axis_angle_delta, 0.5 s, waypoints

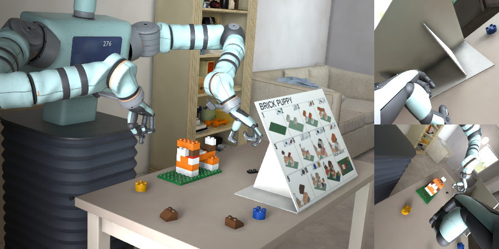R 400 -98 162, 1 0 -100, -1 100 0, 0, tips 18 37 68, 14 40 105, 5 36 62. L 484 261 100, 0 -1 -100, -95 -33 0, 27, tips 13 -12 90, 13 -66 92, 5 -36 62. Base. Camera 1217 -941 467, -61 76 -22, 77 63 5

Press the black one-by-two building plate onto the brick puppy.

right position: 0.0 0.0 0.0; rotation: 0.93 -0.35 0.09 0.1; thumb: 0.0 0.0 0.0; index: 0.0 0.0 0.0; middle: 0.0 0.0 0.1
left position: -0.4 5.4 -3.3; rotation: 0.00 0.01 1.00 37.4; gripper: 2.8; thumb: 0.0 0.0 0.0; index: 0.0 0.0 0.0; middle: 0.0 0.0 0.0
base: 0.0 0.0 0.0
